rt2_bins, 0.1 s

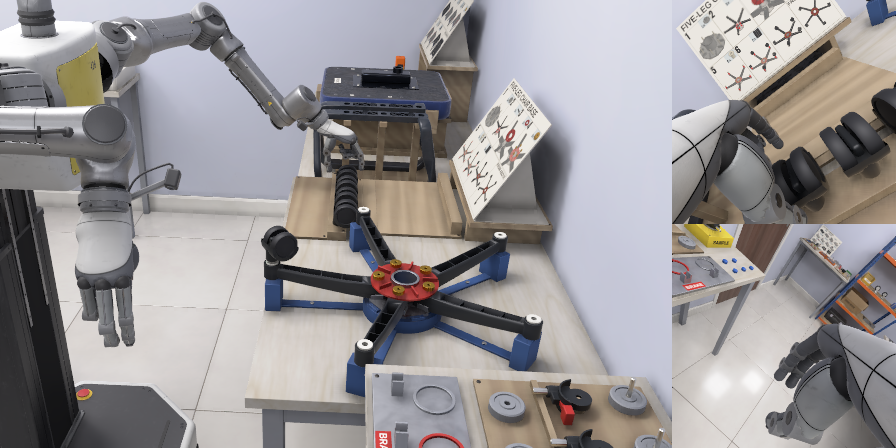R 365 -578 1093, 0 0 -100, 17 -99 0, 38, tips 14 24 134, 26 77 136, 7 78 135, -11 44 71. L 658 524 874, 14 0 -99, -99 1 -14, 52, tips 11 -4 134, 16 -98 136, 7 -47 80, -11 -44 71. Base. Camera 640 -1289 1620, 0 89 -46, 100 2 4

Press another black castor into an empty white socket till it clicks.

0 128 128 128 128 128 128 163 128 128 128 128 128 128 128 128 128 128 128 128 128 128 122 128 128 128 125 128 128 128 128 128 128 128 128 128 128 128 128 128 128 128
